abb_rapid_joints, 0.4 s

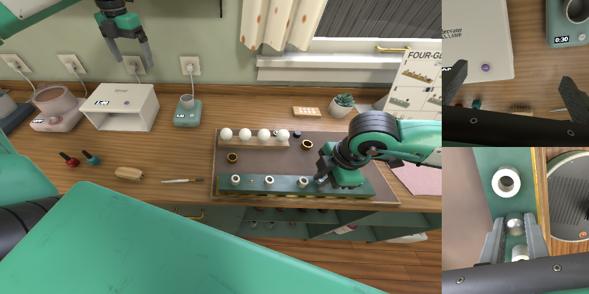R joints 107 48 -111 131 -87 76 153, 423 -183 922, 0 0 -100, -95 -30 0, 22. L joints 126 66 -109 93 105 -103 26, 555 468 1119, 0 0 -100, 0 -100 0, 110. Torso joints 584. Base. Camera 126 25 1368, 58 20 -79, 32 -95 0
T_ROB_R: MoveAbsJ [106.9,48.0,-111.5,131.1,-87.4,76.1,153.3], vmax, fine, tool0;
T_ROB_R: g_MoveTo 22.3;
T_ROB_L: MoveAbsJ [125.6,66.1,-109.5,92.9,104.7,-102.6,26.0], vmax, fine, tool0;
T_ROB_L: g_MoveTo 110.0;
Set_torso [584.4];
Set_base [0.0,0.0,0.0];

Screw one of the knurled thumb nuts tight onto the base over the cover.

T_ROB_R: MoveAbsJ [107.3,47.9,-112.1,131.1,-87.3,75.6,165.3], vmax, fine, tool0;
T_ROB_R: g_MoveTo 0.0;
Set_base [0.1,0.0,0.0];
